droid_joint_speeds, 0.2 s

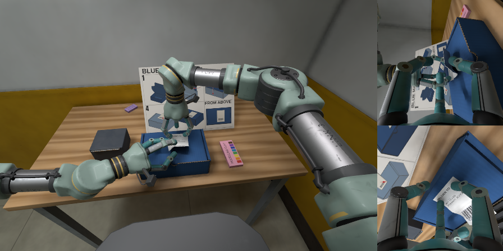R joints 95 10 -97 72 -117 102 29, 572 -21 879, 3 0 -100, -100 -1 -3, 49, tips 0 -32 147, 27 18 147, -28 17 147. L joints 78 48 -108 130 -25 -31 147, 463 7 917, 50 -85 -17, -56 -17 -81, 36, tips 0 28 147, 21 -12 146, -21 -13 146. Torso joints 281. Base. Camera 108 -9 1323, 74 -9 -67, -12 -99 0

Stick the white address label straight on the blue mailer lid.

[0.00, 0.00, 0.00, -0.01, 0.00, 0.00, -0.01, 0.65, 0.000, 0.000, 0.000, 0.000, 0.000, 0.000, -0.003, -0.006, -0.001, -0.13, 0.47, 0.28, -0.02, -0.61, 0.97, 0.00, 0.73, 0.000, 0.000, 0.000, 0.005, -0.003, 0.000, -0.007, -0.002, 0.000, 0.000, 0.000, 0.000, 0.00]
